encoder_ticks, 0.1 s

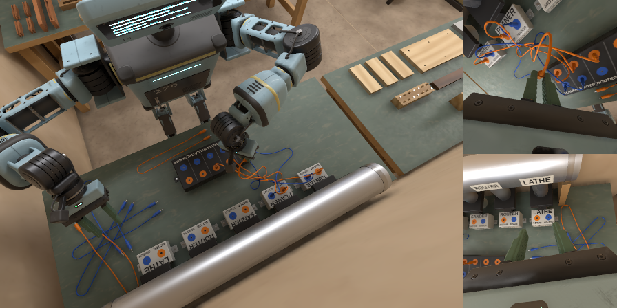R joints 125 74 -79 118 -100 75 -144, 528 -355 290, 61 10 -78, 16 -99 0, 46. L joints 140 17 -109 99 101 -90 26, 491 93 207, 14 27 -95, -75 -60 -28, 11. Torso joints 423. Base. Camera 725 -95 935, -34 19 -92, 45 89 2
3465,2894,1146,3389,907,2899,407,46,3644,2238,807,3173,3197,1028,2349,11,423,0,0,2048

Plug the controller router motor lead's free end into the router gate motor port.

3468,2894,1148,3389,909,2901,406,46,3623,2190,832,3126,3146,1112,2429,0,421,0,0,2048
